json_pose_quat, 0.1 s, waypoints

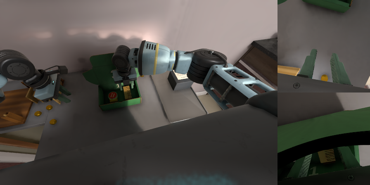R 527 -40 879, 3 0 -100, -2 -100 0, 53. L 485 241 946, 5 -15 -99, -100 -2 -5, 29. Base. Head -14 56. Camera 156 -18 1355, 55 -14 -83, -25 -97 0
{"right": {"position": [0.527, -0.040, 0.879], "rotation": [0.002, -1.000, 0.008, -0.016], "gripper": 0.053}, "left": {"position": [0.485, 0.241, 0.946], "rotation": [0.033, 0.709, -0.701, 0.071], "gripper": 0.029}, "base": [0.000, 0.000, 0.000], "head": [-0.251, 0.970]}

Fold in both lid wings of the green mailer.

{"right": {"position": [0.524, -0.052, 0.916], "rotation": [0.017, -0.999, -0.032, -0.024], "gripper": 0.050}, "left": {"position": [0.484, 0.240, 0.945], "rotation": [0.032, 0.715, -0.695, 0.071]}, "base": [-0.001, 0.000, 0.000], "head": [-0.240, 0.966]}
